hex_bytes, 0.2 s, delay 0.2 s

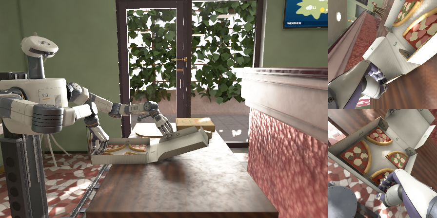R -352 421 1101, -36 93 -2, 93 36 4, 6, tips 15 33 124, 21 55 125, 5 55 125, -13 53 121, -28 52 109. L 16 405 1285, 52 85 -3, -12 10 99, 0, tips 14 -34 123, 21 -48 123, 3 -50 125, -13 -49 121, -27 -49 109. Base. Camera 1282, 0 18 98, 100 1 0

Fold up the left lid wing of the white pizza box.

7F092378C800800800FFF8008008008008008008008008008008008008008008007317D67A798773F845FEC800800800800800800800800800800800800800800800800800800
